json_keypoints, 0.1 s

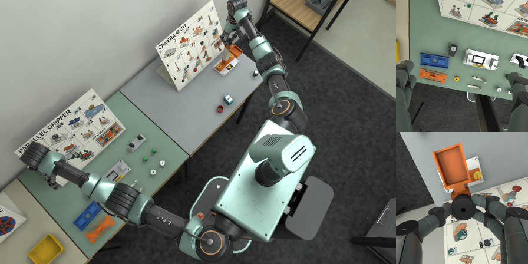R 494 -653 218, 0 1 -100, 43 90 1, 23, tips 0 -20 145, 12 20 146, -12 20 146. L 694 318 306, 0 0 -100, 0 -100 0, 126, tips 0 75 145, 12 -74 147, -12 -74 147. Base. Camera 156 247 1434, 16 -30 -94, -84 -54 3
{"right": {"points": [494.3, -653.7, 338.0, 485.3, -672.3, 217.9, 503.7, -633.4, 218.2], "thumb": [0.0, -20.2, 144.8], "index": [11.5, 20.4, 146.1], "middle": [-11.5, 19.7, 146.1]}, "left": {"points": [694.7, 317.7, 425.9, 694.3, 244.9, 305.8, 694.5, 391.0, 306.1], "thumb": [0.0, 75.1, 145.5], "index": [11.5, -74.1, 146.5], "middle": [-11.5, -74.1, 146.5]}, "base": [0.0, 0.0, 0.000]}

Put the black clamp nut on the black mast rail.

{"right": {"points": [493.2, -653.0, 337.0, 482.2, -660.9, 216.9, 504.9, -643.7, 217.1], "thumb": [0.0, 8.2, 131.6], "index": [11.5, -2.3, 137.3], "middle": [-11.5, -2.9, 136.5]}, "left": {"points": [694.9, 317.7, 426.0, 694.5, 244.9, 305.9, 694.6, 391.0, 306.2]}, "base": [0.0, 0.2, 0.001]}
